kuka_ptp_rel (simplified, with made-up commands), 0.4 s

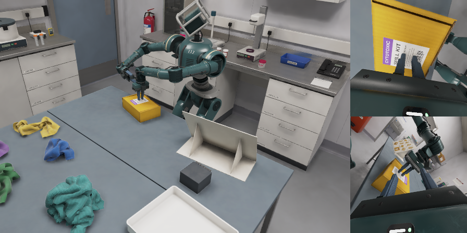R joints 42 70 -65 87 -9 75 4, 412 -244 176, 0 100 0, 43 0 90, 60. L joints 88 1 -101 79 89 -78 -10, 448 -72 97, 3 -1 -100, -100 -3 -3, 17. Torso joints 401. Base. Camera 1294 1462 1028, -51 -68 -53, -81 58 4

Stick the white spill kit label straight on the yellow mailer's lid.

R: PTP_REL {A1 0.03, A2 -0.25, A3 -0.05, A4 -0.39, A5 -0.06, A6 0.16, A7 0.02}
L: PTP_REL {A1 -1.41, A2 0.48, A3 -1.31, A4 4.53, A5 -2.18, A6 1.35, A7 4.49}
